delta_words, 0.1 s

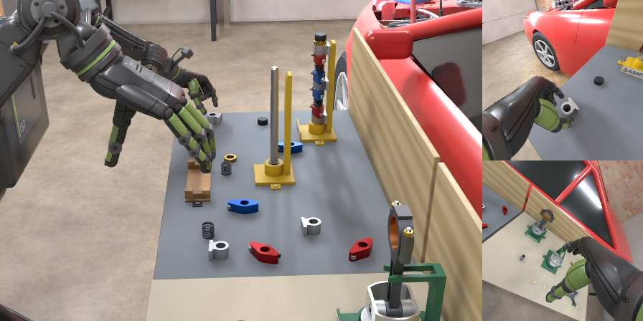R -110 378 748, 0 100 0, 100 0 2, 96, tips 15 -12 123, 21 106 124, 4 106 125, -13 107 122, -28 104 102. L -107 763 1837, 43 87 -25, -49 0 -87, 29, tips 15 -16 125, 16 -78 126, 6 -43 74, -10 -40 66, -22 -39 60. Base. Camera 816, -1 46 89, 100 2 0

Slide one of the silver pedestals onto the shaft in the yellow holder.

R right 0 L right 7 down 20 away 1 tipaway 0 close 9t500493500i500504500m500500500r500500500l501500500 B500500500
